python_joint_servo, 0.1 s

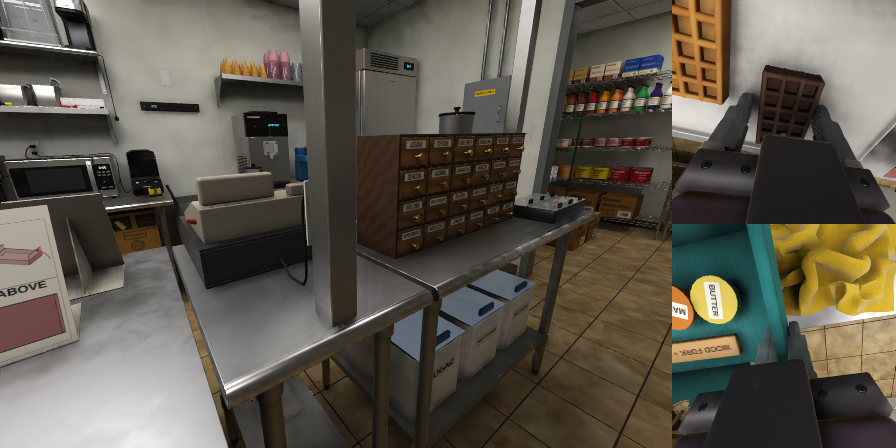R joints 22 -5 79 86 28 10 -49, 361 -291 121, 20 1 -98, 0 -100 -1, 13. L joints -2 47 37 85 -2 11 10, 426 175 22, 0 1 -100, 10 -100 -1, 72. Torso joints 812. Base. Camera 1579 1060 382, -79 54 -28, 57 82 -3
right.servo_j([0.385, -0.085, 1.384, 1.493, 0.484, 0.181, -0.854])
right.gripper.move(0.013)
left.servo_j([-0.040, 0.824, 0.642, 1.481, -0.035, 0.189, 0.174])
left.gripper.move(0.072)
torso.move(0.812)
base.move(0.000, 0.000, 0.000)

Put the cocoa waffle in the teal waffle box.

right.servo_j([0.389, -0.096, 1.396, 1.484, 0.497, 0.191, -0.868])
right.gripper.move(0.007)
left.servo_j([-0.040, 0.830, 0.644, 1.477, -0.037, 0.183, 0.175])
